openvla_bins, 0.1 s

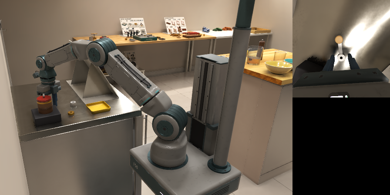R -477 41 1272, -3 92 39, 44 -34 83, 42. Base. Camera 552, 3 -92 -38

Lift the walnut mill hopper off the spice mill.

128 120 124 128 128 128 97 128 128 128
